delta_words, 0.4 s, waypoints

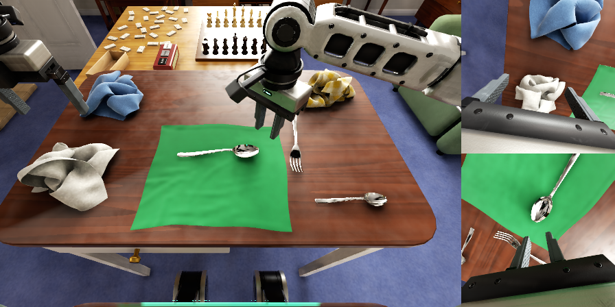R 78 333 306, 0 100 0, -73 0 68, 30. L -356 286 318, 0 100 0, 100 0 0, 110. Base. Head 0 54. Camera 1201, 0 81 58, 100 0 0

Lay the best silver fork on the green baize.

R right 64 down 2 away 13 ccw 28 L right 0 B500500500 E501501
